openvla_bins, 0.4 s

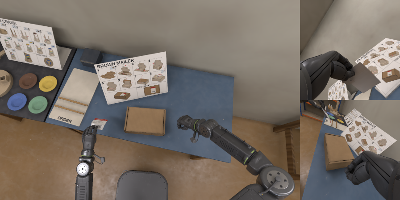R 164 150 947, -17 48 86, -66 -70 26, 0, tips 8 33 101, 17 39 104, 3 41 105, -10 42 102, -23 44 92. L -293 151 923, 7 -65 76, -4 75 65, 0, tips 13 -36 104, 18 -43 105, 3 -44 104, -10 -41 100, -23 -41 92. Base. Camera 1098, 1 -36 -93

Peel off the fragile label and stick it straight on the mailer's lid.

128 128 128 128 128 128 0 128 128 128 128 128 128 128 128 128 128 128 128 128 128 128 205 120 132 128 128 128 0 127 128 128 128 127 130 128 128 128 128 128 128 128 128 128 128 128 128
